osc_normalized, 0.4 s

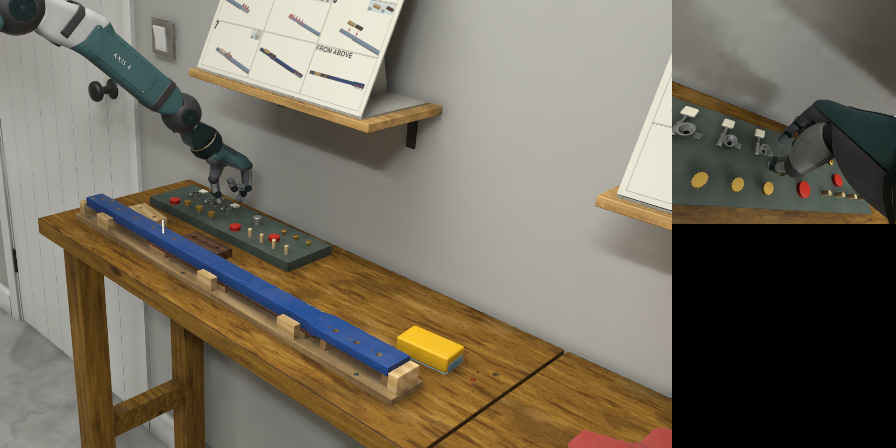R 131 706 929, -13 4 -99, 31 95 0, 15, tips 15 25 125, 16 68 126, 6 44 74. Base. Camera 1378 -247 1547, -64 66 -39, 70 71 5

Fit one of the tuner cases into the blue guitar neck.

[-0.033, 0.016, -0.012, -0.002, 0.003, 0.016, 0.68, 0.000, 0.000, 0.000, 0.000, 0.000, 0.000, 0.000, 0.000, 0.000, 0.000, 0.000, 0.000]
